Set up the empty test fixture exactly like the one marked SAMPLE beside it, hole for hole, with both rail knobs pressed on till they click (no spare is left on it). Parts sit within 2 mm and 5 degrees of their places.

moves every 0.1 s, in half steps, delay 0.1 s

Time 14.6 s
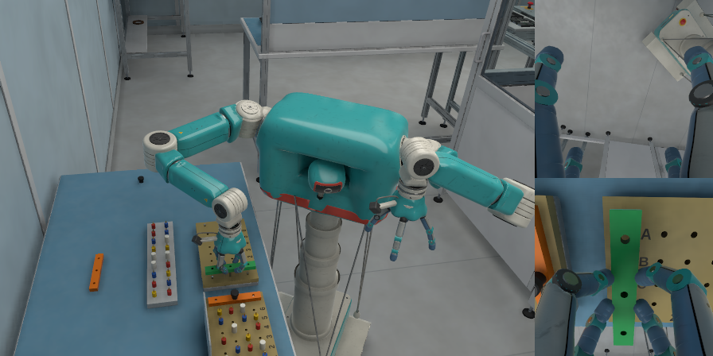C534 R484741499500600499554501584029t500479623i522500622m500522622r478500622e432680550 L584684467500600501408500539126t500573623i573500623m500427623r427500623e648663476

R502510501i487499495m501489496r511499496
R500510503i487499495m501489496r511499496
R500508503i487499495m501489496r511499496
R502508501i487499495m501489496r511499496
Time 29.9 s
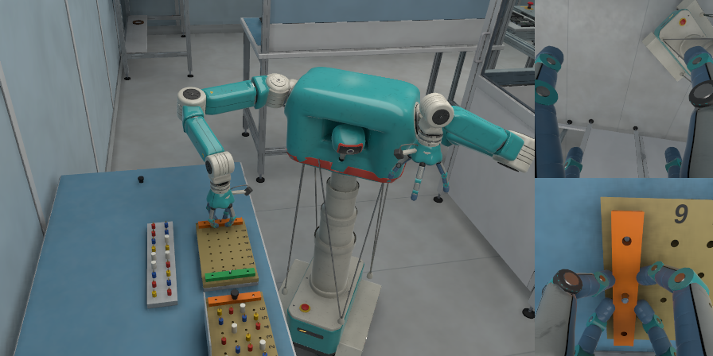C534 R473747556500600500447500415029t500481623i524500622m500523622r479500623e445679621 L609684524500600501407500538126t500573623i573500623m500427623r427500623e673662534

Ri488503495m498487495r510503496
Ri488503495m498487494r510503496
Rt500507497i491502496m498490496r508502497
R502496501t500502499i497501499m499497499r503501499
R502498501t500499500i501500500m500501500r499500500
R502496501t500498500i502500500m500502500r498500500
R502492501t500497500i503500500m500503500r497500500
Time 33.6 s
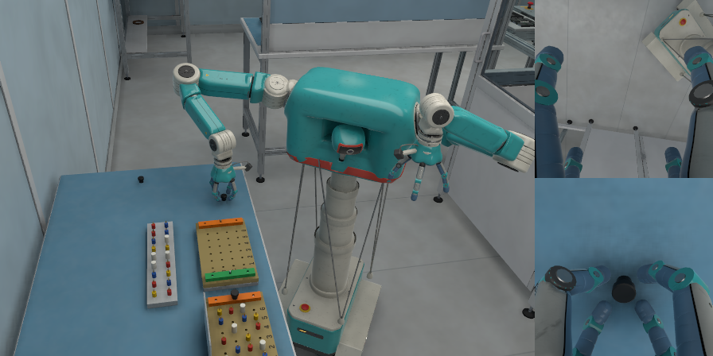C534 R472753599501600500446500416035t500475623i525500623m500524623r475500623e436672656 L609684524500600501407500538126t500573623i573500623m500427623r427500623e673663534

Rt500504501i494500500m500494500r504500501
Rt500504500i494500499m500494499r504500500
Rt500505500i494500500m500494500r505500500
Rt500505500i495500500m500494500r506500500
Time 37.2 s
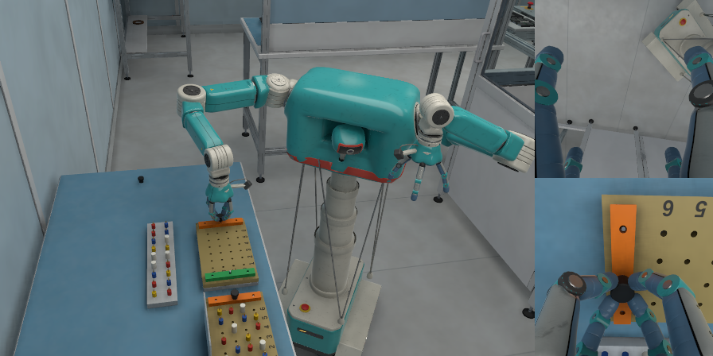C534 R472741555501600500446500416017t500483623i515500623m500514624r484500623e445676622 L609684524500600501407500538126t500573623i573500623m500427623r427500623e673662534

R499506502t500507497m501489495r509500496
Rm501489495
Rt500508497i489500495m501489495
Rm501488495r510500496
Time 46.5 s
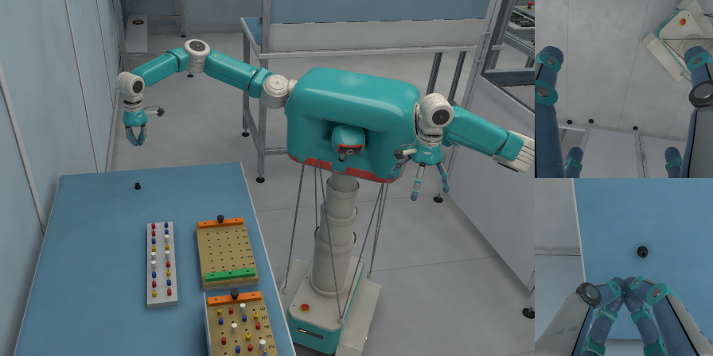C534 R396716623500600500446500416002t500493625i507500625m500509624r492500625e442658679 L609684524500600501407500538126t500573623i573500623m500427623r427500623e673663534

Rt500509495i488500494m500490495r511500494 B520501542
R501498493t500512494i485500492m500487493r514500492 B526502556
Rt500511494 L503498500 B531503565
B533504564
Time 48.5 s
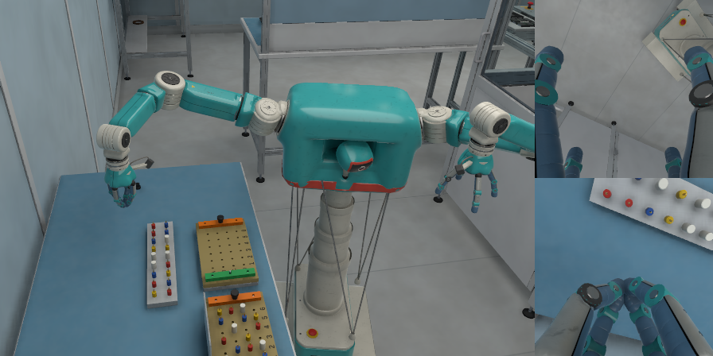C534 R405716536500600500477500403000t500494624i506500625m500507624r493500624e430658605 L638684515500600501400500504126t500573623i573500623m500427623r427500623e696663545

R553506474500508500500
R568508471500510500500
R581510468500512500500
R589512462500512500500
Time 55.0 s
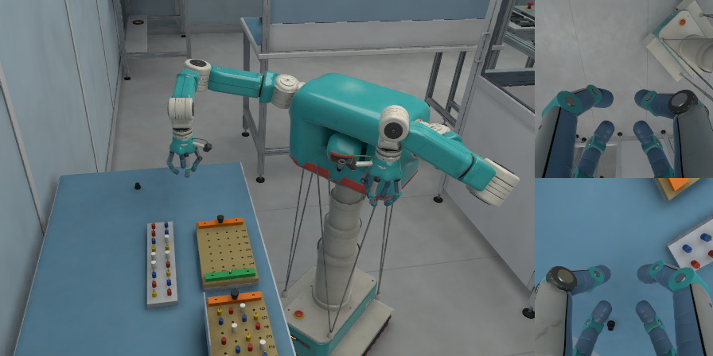C534 R442715585500600499406500467038t500475623i525500623m500526623r474500623e447666657 L575684504500600501422500563031t500523623i522500623m500478623r478500623e638663494

B494471431
B494469437
B495466449
R500498497 B496465460
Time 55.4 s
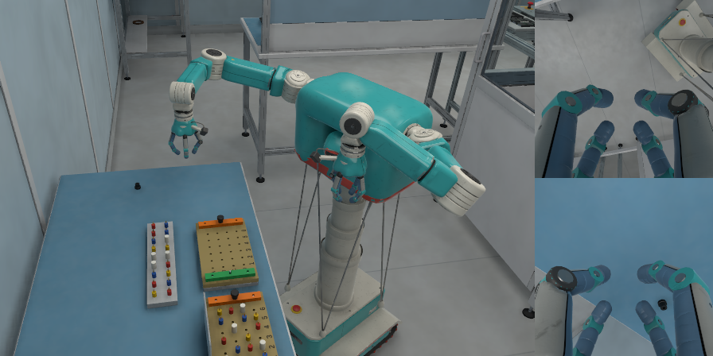C534 R440716612500600500401500485038t500475623i525500623m500526623r474500623e458666682 L555684508500600501435500576031t500523623i522500623m500478623r478500623e616663486

R501496498 B496463472
L503498500 B497461488
R504496498 L506496499 B498461492
B499460493
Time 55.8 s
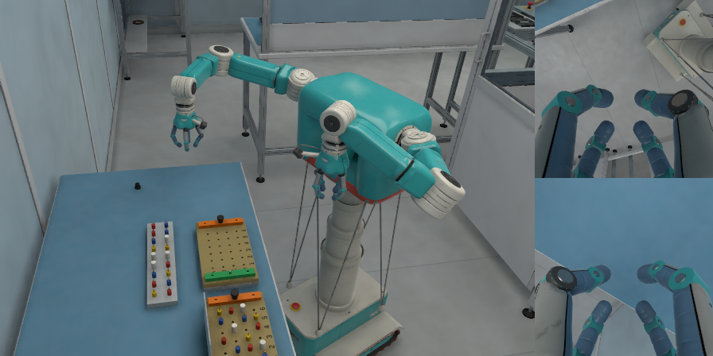C534 R439716623500600500400500494038t500475623i525500623m500526623r474500623e464666692 L546684510501600501442500582031t500523623i522500623m500478623r478500623e604663483

R500498500500498500500 B501459491
B503459481
B506458481
B507456475
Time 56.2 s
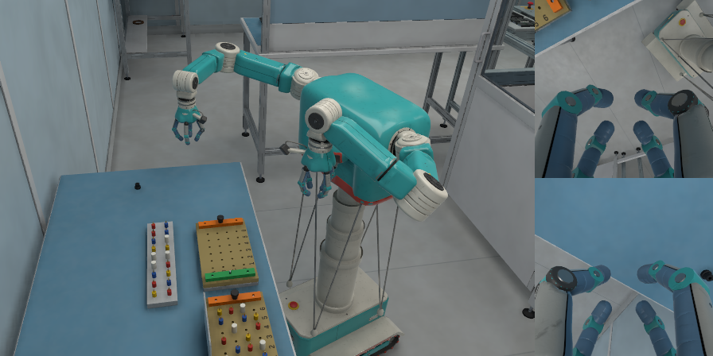C534 R439716634500600500400500501038t500475623i525500623m500526623r474500623e468666700 L536684512500600500449500586031t500523623i522500623m500478623r478500623e592663480

B509455468
L500496503 B511454462
R500498503 B512452455
B513450449
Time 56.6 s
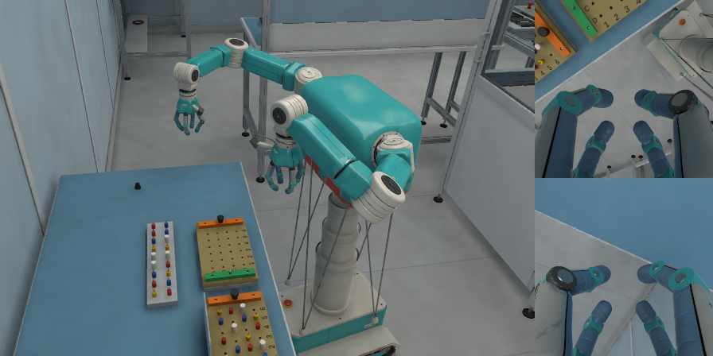C534 R438716652500600500401500517038t500475623i525500623m500526623r474500623e477666713 L515684517500600500463500593031t500523623i522500623m500478623r478500623e565663477

B514448446
B515445444
R499496502 L499498502 B515443442
B515441442
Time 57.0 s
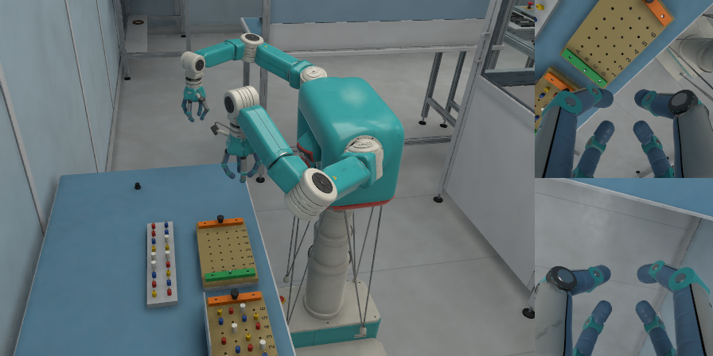C534 R440716675500600500406500535038t500475623i525500623m500526623r474500623e492666729 L489684527501600500482500598031t500523623i522500623m500478623r478500623e526663479

B516438444
B517435448
B517433451
B519431457
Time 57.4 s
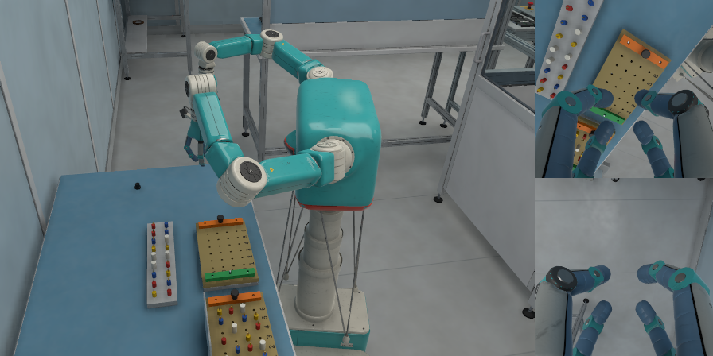C534 R449716701500600500417500556038t500475623i525500623m500526623r474500623e513666741 L462684546501600500505500600031t500523623i522500623m500478623r478500623e487663491

B520429463
B519427468
R500498500 B517426475
L504496498 B515424486
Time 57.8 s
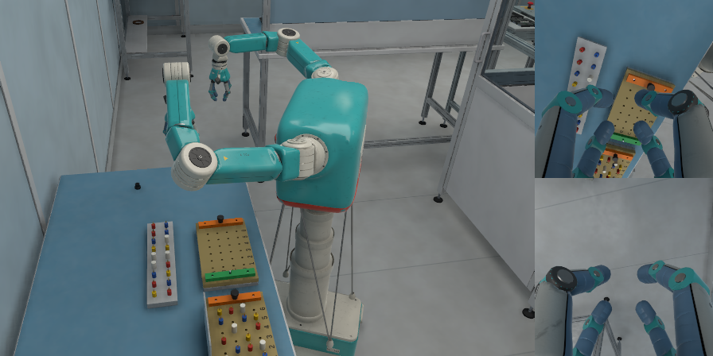C534 R461716722500600500431500572038t500475623i525500623m500526623r474500623e529666747 L442684568501600500526500597031t500523623i522500623m500478623r478500623e459663506

B512423496
B509422505
hold
R503496497
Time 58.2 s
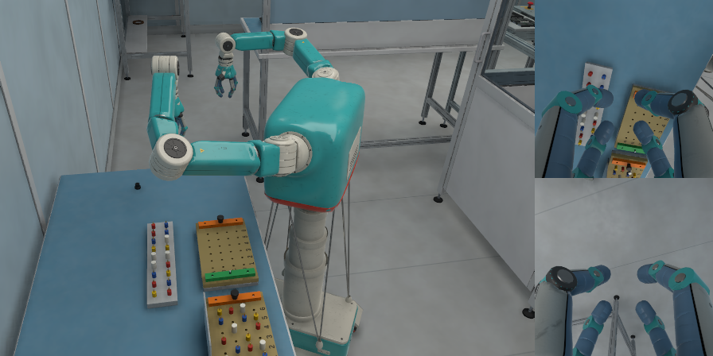C534 R465716730500600500437500577038t500475623i525500623m500526623r474500623e536666749 L434684577501600500533500594031t500523623i522500623m500478623r478500623e446663515

hold
hold
hold
R505498507
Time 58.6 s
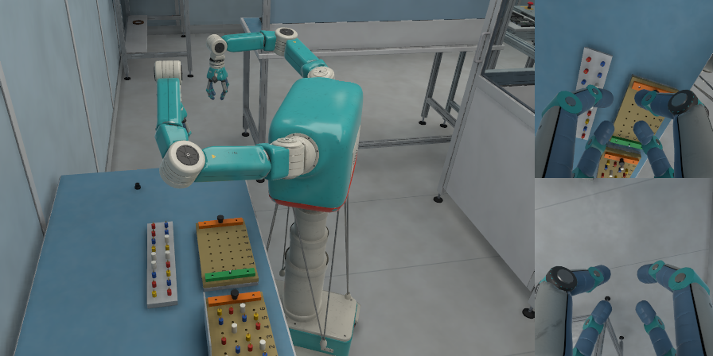C534 R457716723500600500431500572038t500475623i526500623m500526623r474500623e526666749 L438684569501600500526500597031t500523623i522500623m500478623r478500623e454663508

hold
R495498496
hold
L507494495
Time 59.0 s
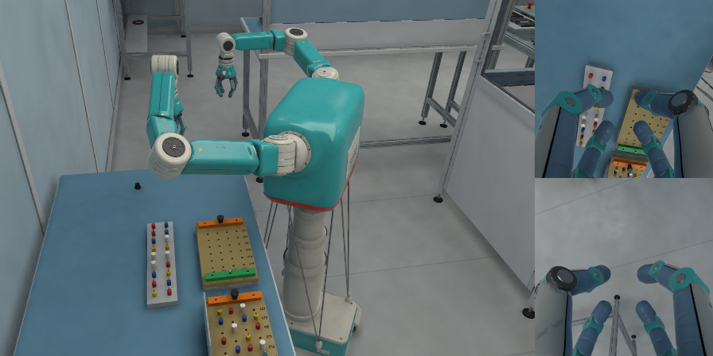C534 R463716730500600500436500577038t500475623i525500623m500526623r474500623e534666750 L434684577501600500533500595031t500523623i522500623m500478623r478500623e447663514

R504496501 L502500501 B501501488
R508500512500502500500 L489508522498502499500e494498511
R508502512500504500500 L472522531498504499500e492490519
L470532530e493492518
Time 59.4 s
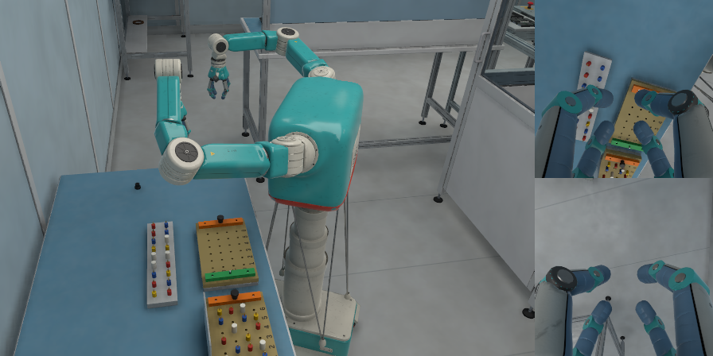C534 R460716727500600500434500575038t500475623i526500623m500526623r474500623e529666750 L436685575501600500529500596031t500523623i522500623m500478623r478500623e451663511

R502494494500500500500 L465546533502498501500e493488521
R489498494498498499500 L451560537e493490521
R488498495 L444564542502498501500e487498531
R498496496500498500500 L448562548
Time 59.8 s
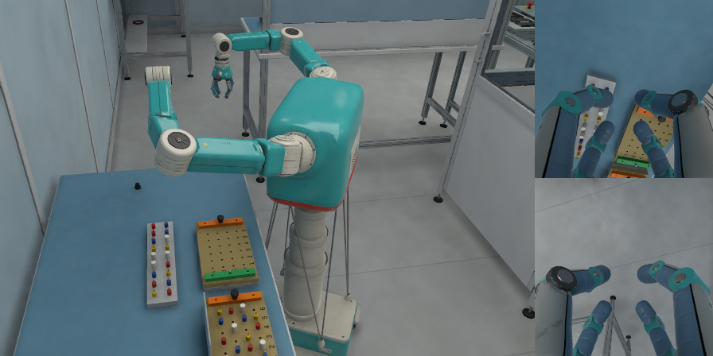C534 R461716728500600500434500575038t500475623i526500623m500526623r474500623e530666750 L426696583501600499530500595031t500523623i522500623m500478623r478500623e448660517

R503496497 L447562549
R501498498 L444566550
L444566550
L447564549
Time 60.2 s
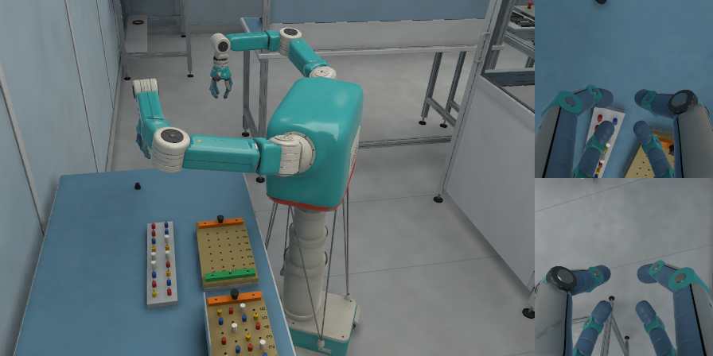C534 R460716727500600500434500575038t500475623i526500623m500526623r474500623e529666750 L414710594501600500529500596031t500523623i522500623m500478623r478500623e443666528

L448564551500498503500
L447568549
L448570548
L456572541502500501500
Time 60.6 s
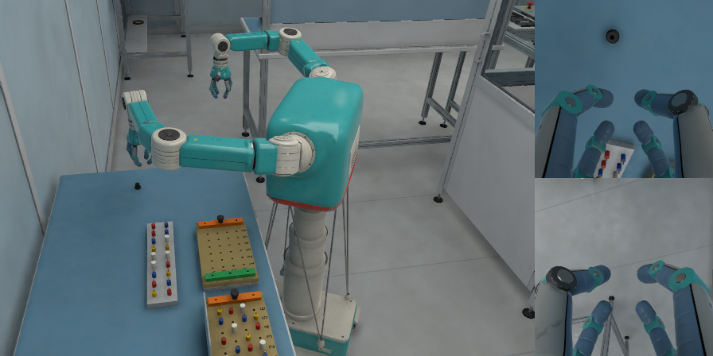C534 R460716727500600500434500575038t500475623i526500623m500526623r474500623e529666750 L402725604500600499529500596031t500523623i522500623m500478623r478500623e440674543

L468568533
R504496501 L481556523
L491540511
L497520503
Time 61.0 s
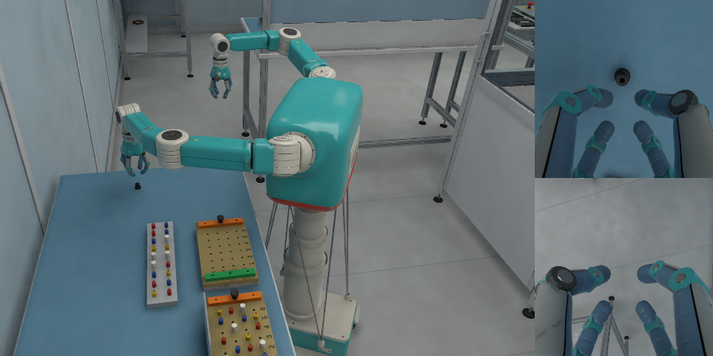C534 R460716727500600500434500575038t500475623i526500623m500526623r474500623e529666750 L395739611500600500529500596031t500523623i522500623m500478623r478500623e440682556

hold
hold
hold
L502514501
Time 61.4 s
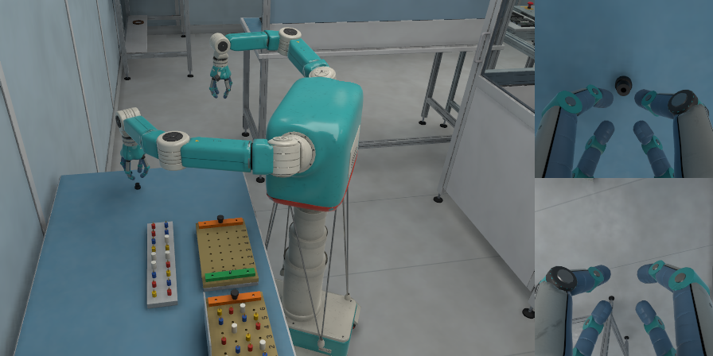C534 R460716727500600500434500575038t500475623i526500623m500526623r474500623e529666750 L394743612500600500529500596031t500523623i522500623m500478623r478500623e440684557

L500532503
L500536503
L502530501
L501524498
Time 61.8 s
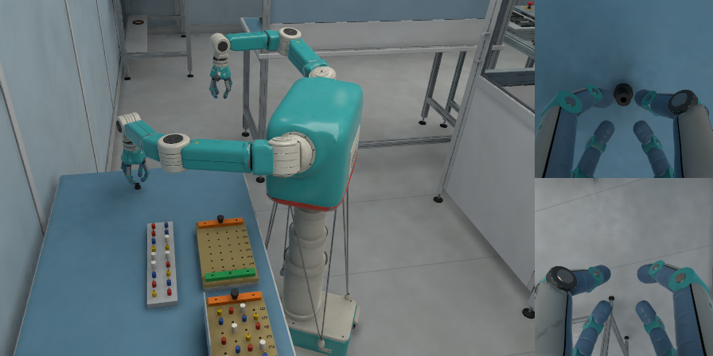C534 R460716727500600500434500575038t500475623i526500623m500526623r474500623e529666750 L394748612500600500528500596031t500523623i522500623m500478623r478500623e441687558

L501520498
L503512500
L503506500
hold
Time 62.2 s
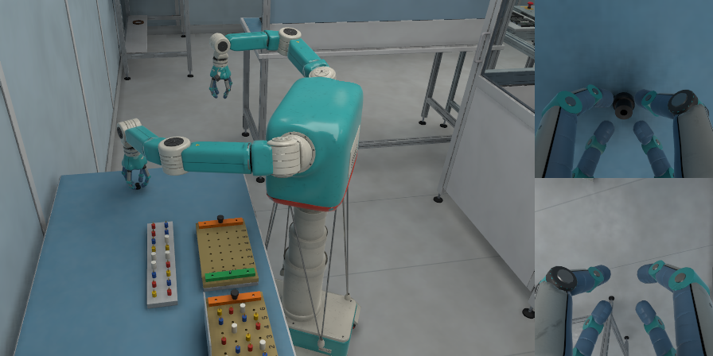C534 R460716727500600500433500575038t500475623i526500623m500526623r474500623e529666750 L394754612500600500529500596031t500523623i522500623m500478623r478500623e441689559

hold
L502498501t500496500i496500500m500504500r504500500
Lt500495500i495500500m500505500r505500500
Lt500495500i495500500m500505500r505500500
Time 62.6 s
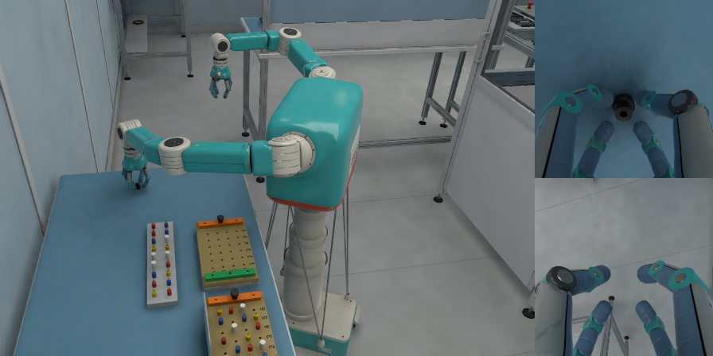C534 R460716727500600500433500575038t500475623i526500623m500526623r474500623e529666750 L394755612500600500529500596030t500522623i522500623m500478623r478500623e441689559

Lt500495500i495500500m500505500r505500500
Lt500495500i495500500m500505500r505500500
Lt500495500i495500500m500505500r505500500
Lt500495500i495500500m500505500r505500500
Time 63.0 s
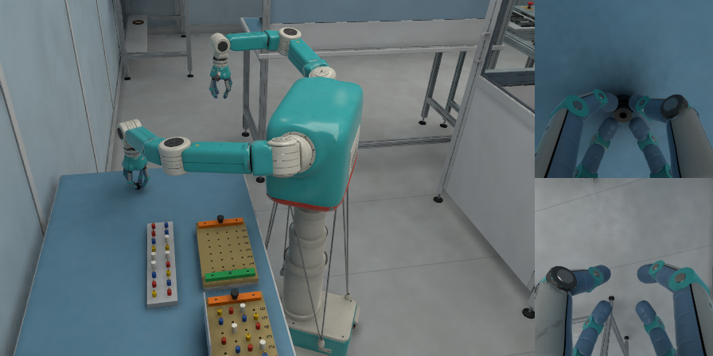C534 R460716727500600500433500575038t500475623i526500623m500526623r474500623e529666750 L394755612500600500529500596017t500515623i516500623m500484623r484500623e441690559

Lt500495500i495500500m500505500r505500500
Lt500500499i499500500m500501500
Lt500496498i494500497m500507497r506500497
L501498498t500492495i489500493m500512493r510500493
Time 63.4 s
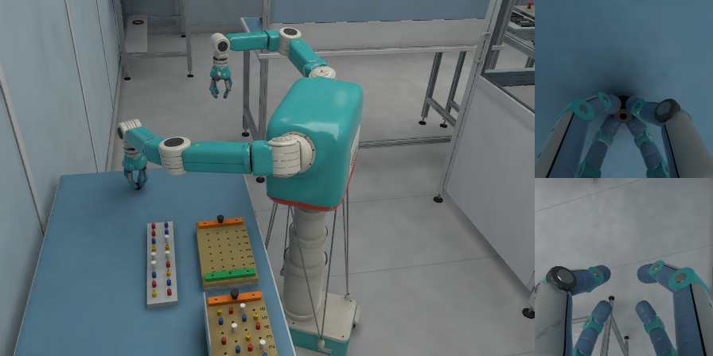C534 R460716727500600500433500575038t500475623i526500623m500526623r474500623e529666750 L394754612500600500529500596012t500512624i513500624m500486624r487500624e441689559

Lt500491495i487500493m500513493r512500493
Lt500493497i490500495m500510495r509500495
R501496498499500502500
R498496490493500502500 L503490500m500510495
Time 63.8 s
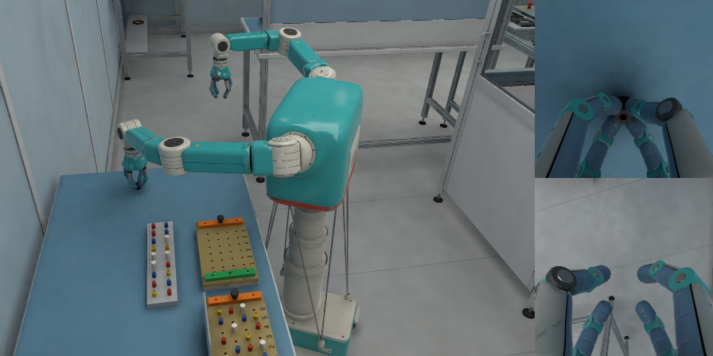C534 R460716727500600500433500575038t500475623i526500623m500526623r474500623e529666750 L394755612500600500529500596010t500511623i512500623m500488623r488500623e441689559

R495494481485502503500 L503480500t500493496
R491492467473502504500 L503470500
R487492456465504508500 L503464500501500498500
R485494443462504508500 L504456498507500498500
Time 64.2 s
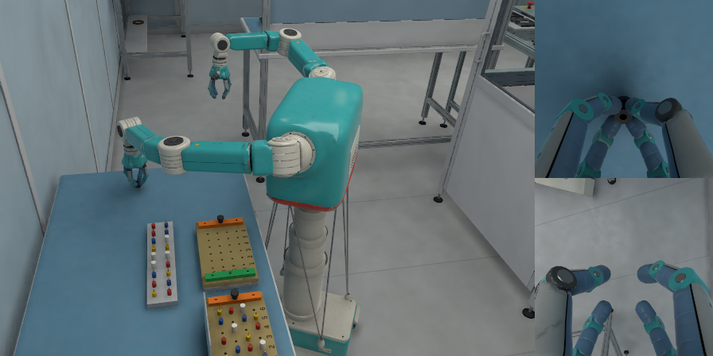C534 R459715723498599488434507575038t500475623i526500623m500526623r474500623e529667750 L394751612500600500529500596010t500511623i512500623m500488623r488500623e441688558

R481492435462502508500 L508448496514500496500
R479492428462502505500 L511442496524500493500
R477494427462504505500 L514438496530500491500
R478496430462504508500 L518440494532500490500
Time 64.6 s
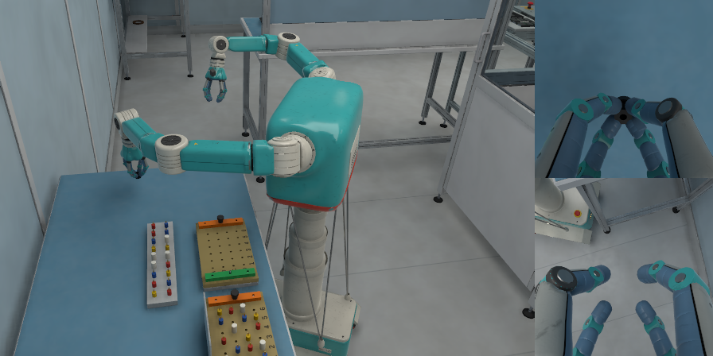C534 R455714711492593465435522572038t500475623i526500623m500526623r474500623e527672750 L395743612502600507529492596010t500511623i512500623m500488623r488500623e440684551

R478496430462504508500e490528497 L522440495532502490500m500511494r510500495
R476496428462502508500e487530494 L524440496532502490500t500492496i489500494m500512494
R474496427462502508500 L527442496533500491500i488500494m500512493r511500494
R477500427461504507500 L529446496532500490500m500513493
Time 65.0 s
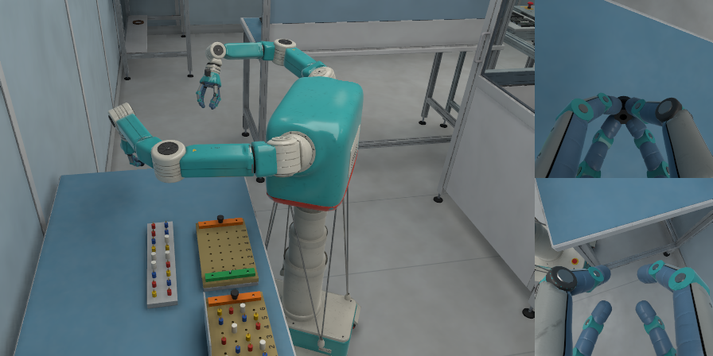C534 R449713695487579440435539565038t500475623i526500623m500526623r474500623e524678749 L399730612509595531528468591010t500511623i512500623m500488623r488500623e440682539

R479498428461504507500 L531446494532500490500t500491495i487500493r512500493
R479498428462502508500 L535448495533500491500
R476498428462502508500 L536450494533500488500
R474498427464504506500 L539450493533502488500r512500494
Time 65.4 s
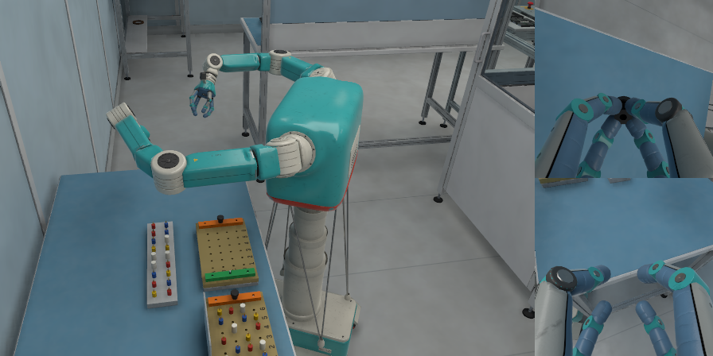C534 R443713677482555419433554552038t500475623i526500623m500526623r474500623e520689746 L406717612516582555524443578010t500511623i512500623m500488623r489500623e442684527

R476498428464504506500e479558472 L539452496533502491500
R477496427462504508500e480562468 L538456495533500491500
R477496427462504508500e478566461 L535460495532500490500
R476494426461504507500e477568453 L531464497532502490500
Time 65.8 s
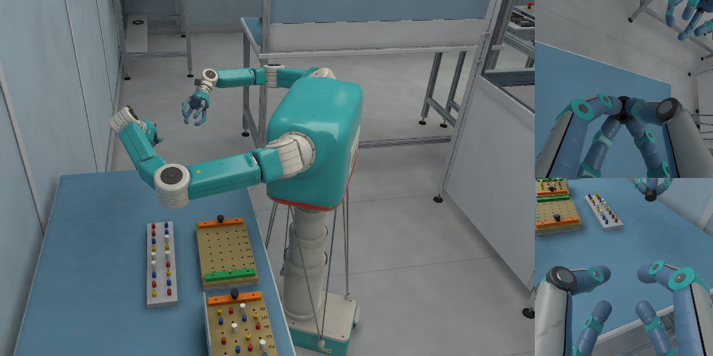C534 R437712661477530407431563537038t500475623i526500623m500526623r474500623e515702740 L414707611522564573519424562010t500511623i512500623m500488623r488500623e446688517

R477494424461502507500e480574442 L525468498532502490500
R477492424462502508500e480578429 L518476497525500492500
R479490425464504506500e483582416 L514482496517500496500
R479488425464504506500 L508488499510500498500
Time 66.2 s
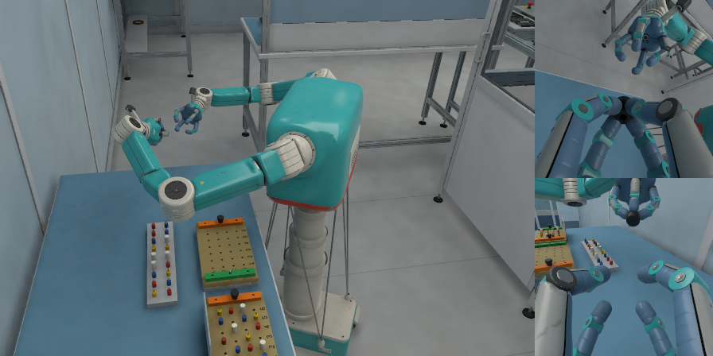C534 R431710645475501403429567519038t500475623i526500623m500526623r474500623e510717727 L419700611526546585513411544010t500511623i512500623m500488623r488500623e449694511

R479486428461504507500
R481484435461504507500e491562397
R486484445464504506500e497554399
R490486458472502506500
